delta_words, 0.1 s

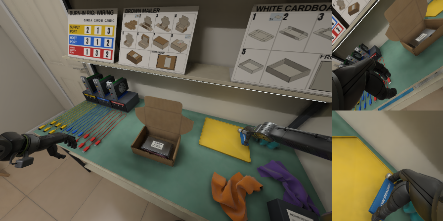R 482 572 413, 0 100 0, 35 0 94, 81, tips 13 -11 103, 18 88 105, 4 87 105, -11 84 103, -23 82 88. L -388 407 230, 0 100 0, -29 0 -96, 31, tips 12 -18 104, 18 -61 105, 4 -61 106, -11 -61 102, -23 -62 91. Base. Head -8 40. Camera 629, 0 65 76, 100 0 0

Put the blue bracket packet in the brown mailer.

R left 7 up 12 near 2 tipnear 1 close 10t500524504i499488503m500493500r501499500l500500500 L right 0 open 1t500501500i501500500m500500500r500501500l500500500 B500500500
